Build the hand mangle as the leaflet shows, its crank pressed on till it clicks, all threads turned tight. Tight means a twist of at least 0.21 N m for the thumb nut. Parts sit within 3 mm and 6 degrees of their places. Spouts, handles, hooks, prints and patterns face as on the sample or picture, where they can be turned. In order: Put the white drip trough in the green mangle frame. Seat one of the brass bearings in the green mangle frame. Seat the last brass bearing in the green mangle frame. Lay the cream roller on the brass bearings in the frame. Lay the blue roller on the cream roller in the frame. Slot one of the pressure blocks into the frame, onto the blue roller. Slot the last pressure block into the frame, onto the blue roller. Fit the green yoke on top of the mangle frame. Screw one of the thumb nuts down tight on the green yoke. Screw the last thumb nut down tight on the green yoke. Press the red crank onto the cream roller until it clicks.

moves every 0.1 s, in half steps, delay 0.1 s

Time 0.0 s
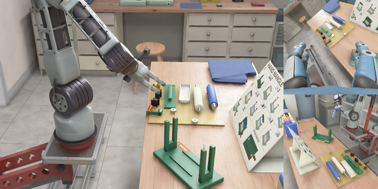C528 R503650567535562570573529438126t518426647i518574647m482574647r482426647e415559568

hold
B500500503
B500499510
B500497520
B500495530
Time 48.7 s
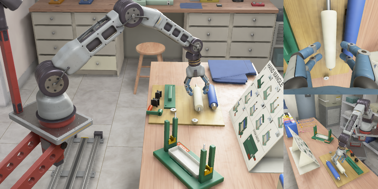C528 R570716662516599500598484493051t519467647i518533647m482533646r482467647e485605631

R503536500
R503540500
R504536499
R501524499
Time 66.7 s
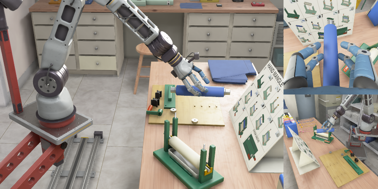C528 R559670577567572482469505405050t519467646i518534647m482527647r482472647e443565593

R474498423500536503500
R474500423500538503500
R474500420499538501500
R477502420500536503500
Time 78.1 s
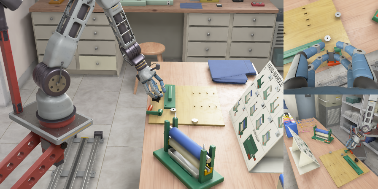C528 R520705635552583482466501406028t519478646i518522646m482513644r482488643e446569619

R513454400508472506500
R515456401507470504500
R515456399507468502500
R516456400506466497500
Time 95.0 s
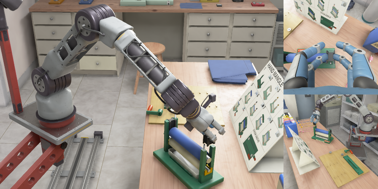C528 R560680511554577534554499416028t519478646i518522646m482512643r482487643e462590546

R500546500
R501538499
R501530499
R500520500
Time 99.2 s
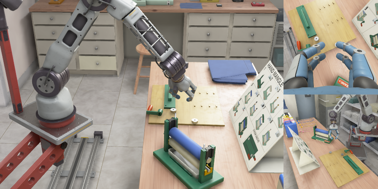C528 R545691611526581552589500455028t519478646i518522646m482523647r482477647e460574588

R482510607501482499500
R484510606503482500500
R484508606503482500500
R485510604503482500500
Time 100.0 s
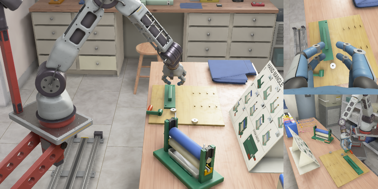C528 R538696658512579560598500481028t519478646i518522646m482523647r482477647e466578608

R488542593504486499500
R489560573504488499500
R492568554504490499500
R498558530504492499500
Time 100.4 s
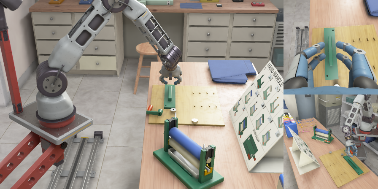C528 R536710676506577563600500491028t519478646i518522646m482523647r482477647e473586618

R498538513
R500518500
R500506500
hold
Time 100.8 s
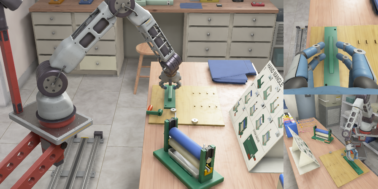C528 R536714676506577564600499492028t519478646i518522646m482523647r482477647e477590619

R500500500
hold
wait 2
R500510503
R501522507
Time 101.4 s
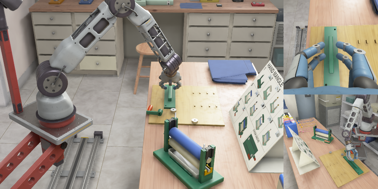C528 R535715677506577564600499492028t519478646i518522646m482523647r482477647e477590619

R501534513
R501538513
R501532510
R498520507
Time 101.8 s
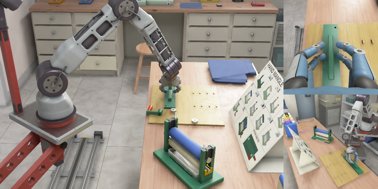C528 R536722679506577564600500492028t519478646i518522646m482523647r482477647e481595622

R498510504
hold
hold
R500500500
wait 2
Rm500488499r500512499
Rm500482493r500518493
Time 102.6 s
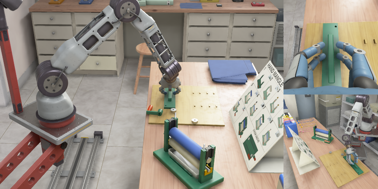C528 R536723679506577564600499492028t519478646i518522646m482523647r482477647e481596622

Rm500482493r500518493
Rm500482492r500518492
Rm500482492r500518492
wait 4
R500486500
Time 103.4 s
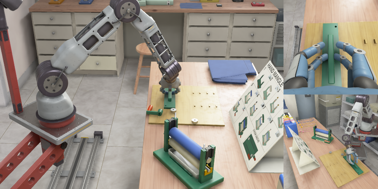C528 R536723679506577564600499492028t519478646i518522646m482515644r482486645e481596622

R500470494
R502452473497510500500
R505442449496520498500
R505444432494528500500
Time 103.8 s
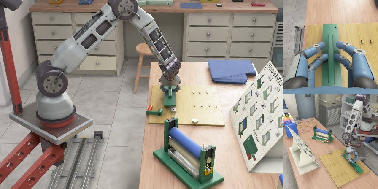C528 R536716676509578562599499487028t519478646i518522646m482515644r482486645e476589618

R508456424494534500500
R508464424494536500500
R507468425493538501500
R505472427493538501500
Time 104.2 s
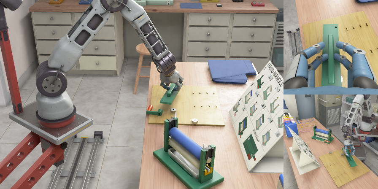C528 R538707659524580555593498462028t519478646i518522646m482515644r482486645e467580611

R507472428494536500500
R507472428494536500500
R507472431494536500500
R507474431494538500500
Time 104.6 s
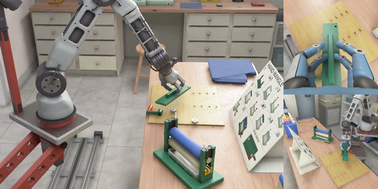C528 R539701643538582544579497438028t519478646i518522646m482515644r482486645e459573605

R507474431493538498500
R505474432493536498500
R505474432496536498500
R507474434496536498500
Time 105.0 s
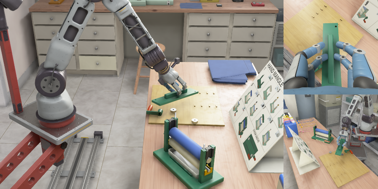C528 R541695626550583527556493417028t519478646i518522646m482514644r482486645e452569602

R507474434496538498500
R506476437496538498500
R506476437497536497500
R507476434497536497500
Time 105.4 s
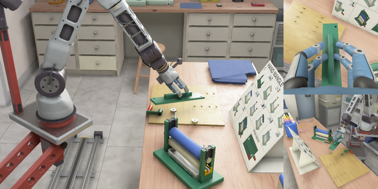C528 R543691613555582512534491406028t519478646i518522646m482514644r482486645e446566600

R507476434497538497500
R506476437497538497500
R508476435499538499500
R507476434499536499500
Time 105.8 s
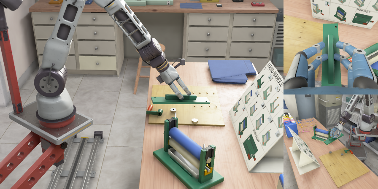C528 R544685596558581493503489401028t519478646i518522646m482514644r482486645e443565598

R508476435499536496500
R508474435499538496500
R508474435500538497500
R508474435500536497500
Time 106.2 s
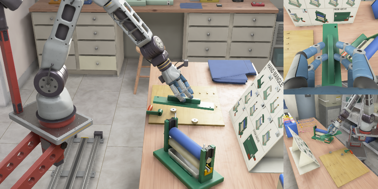C528 R546680583557580478478489403028t519478646i518522646m482514644r482486645e442564596

R509476434499536496500
R508474432500538494500
R509472431502538496500
R509472431502536496500
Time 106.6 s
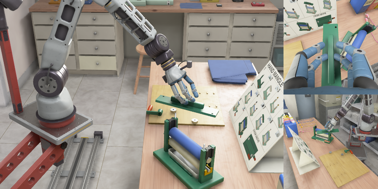C528 R547675568551578464452491413028t519478646i518522646m482514644r482486645e443565594

R509474431502536493500
R510474428502536493500
R511474427503536494500
R510474425503536494500
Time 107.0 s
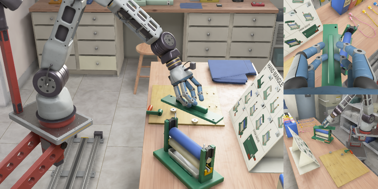C528 R549670552543577452430495429028t519478646i518522646m482514644r482486645e446566590

R510478428502534493500
R508490446502526496500
R504500466501516499500
R502504485500508500500
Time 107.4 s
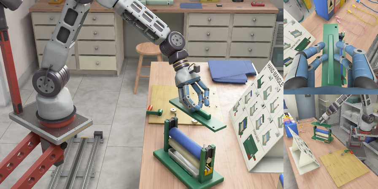C528 R550667538535576445416499446028t519478646i518522646m482514644r482486645e450568587

hold
hold
hold
R500498500501500501500
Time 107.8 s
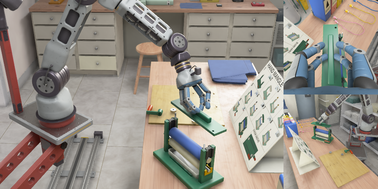C528 R550668537533576444415499448028t519478646i518522646m482514644r482486645e451569587

hold
hold
hold
R489502494499500499500
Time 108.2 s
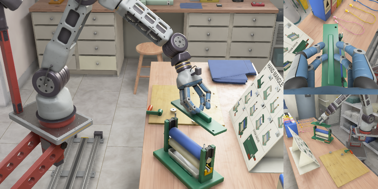C528 R551668537533577445415499448028t519478646i518522646m482514644r482486645e451569587

R478510488
R469518482499500499500
R468526480499500499500
R476528486499500499500
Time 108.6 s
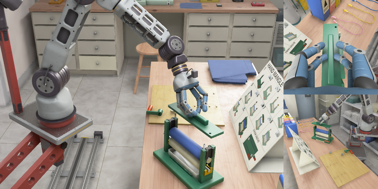C528 R545672533534575444415500448028t519478646i518522646m482514644r482486645e449568585

R486528491
R494524497
R497520500
R499520501
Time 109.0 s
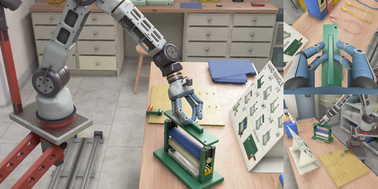C528 R543677532534575443415500448028t519478646i518522646m482514644r482486645e451569585

R500522500
R500518500
R499514501
R499506501
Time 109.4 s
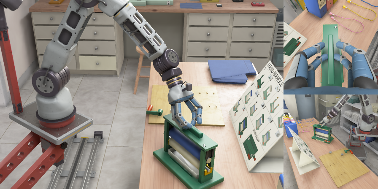C528 R543682532534575443415499448028t519478646i518522646m482514644r482486645e454571584

hold
R500498500
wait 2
Rm500510499r500490499
Rm500508498r500492498
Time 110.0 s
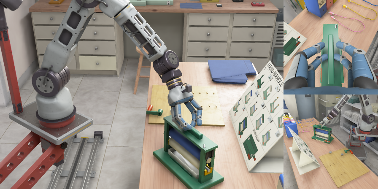C528 R543683532534575443415500448028t519478646i518522646m482515644r482485644e454571584

Rm500508498r500492498
R500504500m500508500r500491500
Rm500503503r500496503
Rm500500503r500499503
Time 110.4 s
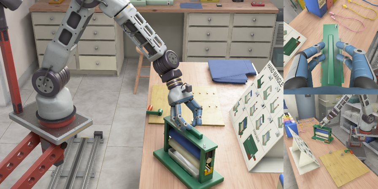C528 R543683532534575443415500448028t519478646i518522646m482525644r482474645e454571584

Rm500498503r500502503
hold
hold
Rr500501500
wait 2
R498486504
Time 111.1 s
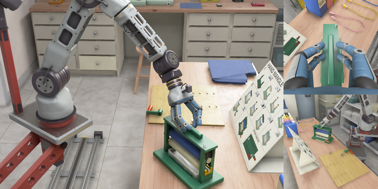C528 R543683532534575443415500448028t519478646i518522646m482523646r482477647e454571584

R495472513499498501500
R492468529496488501500
R491472546494478503500
R491480555494470505500
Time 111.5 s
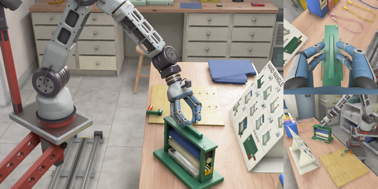C528 R542677538538574444419497441028t519478646i518522646m482523646r482477647e448567587

R494490555493464507500
R494496552491462508500
R492498554491462508500
R494498552491464508500
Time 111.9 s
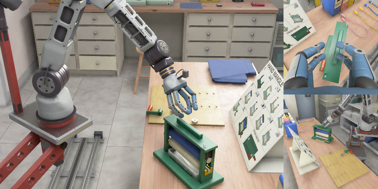C528 R541675548547573451436490424028t519478646i518522646m482523646r482477647e442565590

R495498551491464505500
R494500549491464505500
R493500548491462508500
R496500548491462508500
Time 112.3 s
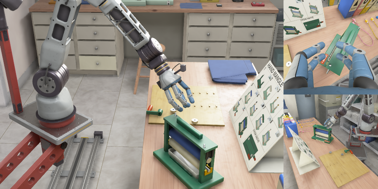C528 R540675560556573460460481410028t519478646i518522646m482523646r482477647e437563592

R494502546491464505500
R494502546491464505500
R496500545490464507500
R497500547490464507500
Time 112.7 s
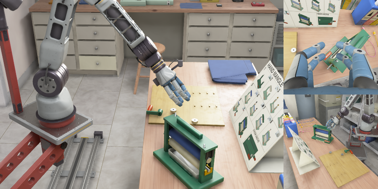C528 R540675572562573472491472405028t519478646i518522646m482523646r482477647e434562594

R496502545491462505500
R494502544491462505500
R496500542490464507500
R497500544490464507500
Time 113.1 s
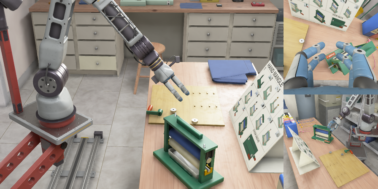C528 R539675580564575483515466407028t519478646i518522646m482523646r482477647e432561595

R497500544490464504500
R496500542490464504500
R496500542490464504500
R497500544488462505500
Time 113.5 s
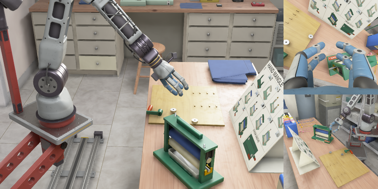C528 R539675590564576494540460418028t519478646i518522646m482523646r482477647e430561596

R499500542488462505500
R497500541488464505500
R497500541489464502500
R499498542489464502500
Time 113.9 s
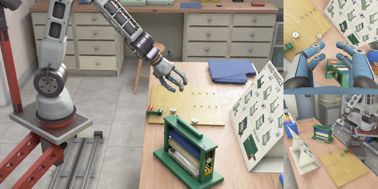C528 R538676600562579505563455436028t519478646i518522646m482523646r482477647e431561596

R499500542487464504500
R497502541487464504500
R497502541487464504500
R497502541487464504500
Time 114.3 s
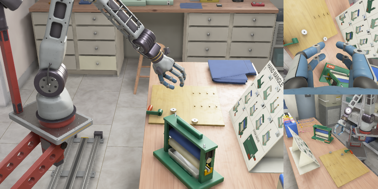C528 R538676609557581514578452460028t519478646i518522646m482523646r482477647e432561598

R497506541488464505500
R499510540488464505500
R499512540486464505500
R499516537486464505500
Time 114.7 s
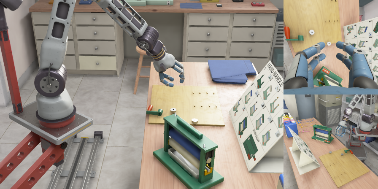C528 R537678620548585520588453492028t519478646i518522646m482523646r482477647e435562599

R499520537487466507500
R499524534487466507500
R499526531487466507500
R499530528486466508500
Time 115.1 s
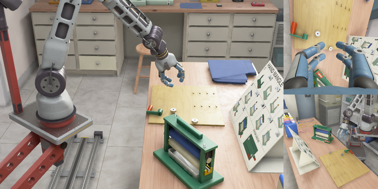C528 R537682626539589522589457516028t519478646i518522646m482523646r482477647e442565602

R500534527484466509500
R500538527484466509500
R499540523486466508500
R501544518484466509500
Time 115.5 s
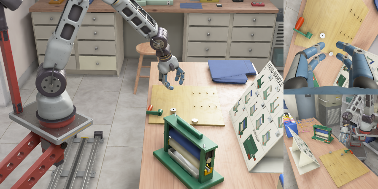C528 R536692633526594520582467546028t519478646i518522646m482523646r482477647e451569606

R502546517485466511500
R501548516485468511500
R500548511483468511500
R501552510483466511500
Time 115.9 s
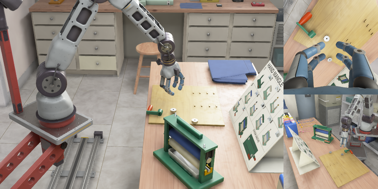C528 R536701636515598515572479566028t519478646i518522646m482523646r482477647e460575611

R503554509484468512500
R501556507484468512500
R501556504484470512500
R501546501487478509500
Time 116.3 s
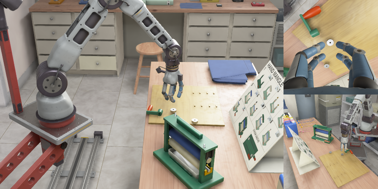C528 R536714637502600503552496585028t519478646i518522646m482523646r482477647e471584616

R501530501493486507500
R500514500497492503500
hold
hold
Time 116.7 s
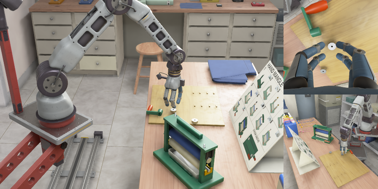C528 R536718637499600500546501589028t519478646i518522646m482523646r482477647e474587618

hold
hold
R503512503t500503500i500497500m500497500r500503500
R506524503500498497500t500503499i500495499m500495499r500505499
R506536503t500514495i500479492m500479492r500521492
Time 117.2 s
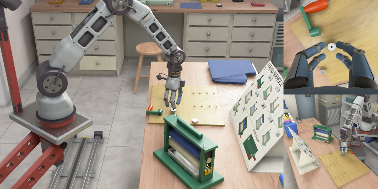C528 R537721638500600500545500589024t519480646i518520646m482521646r482479646e475588619

R503538500t500501500i500499500m500499500r500502500
R503534500t500504499i500493498m500493498r500507498
R500522500t500494503i500509504m500508504r500492504
R500512500
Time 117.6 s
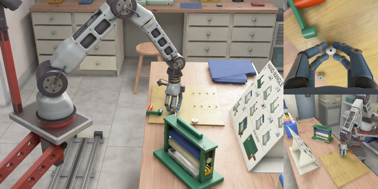C528 R537728638500600500545500589011t519485645i518512644m482513644r482487644e479592620

hold
Ri500503501
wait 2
Rt500504500i500496500m500497500r500504500
Rt500505500i500495500m500495500r500505500
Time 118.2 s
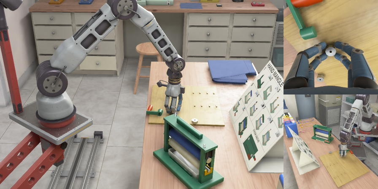C528 R537728638500600500545500589020t519482647i518517647m482518647r482482647e479593620

Rt500505500i500495500r500505500
Rt500505500i500495500m500495500r500505500
Rt500502499i500497499m500498499r500503499
Rt500505498i500491497m500492497r500508497
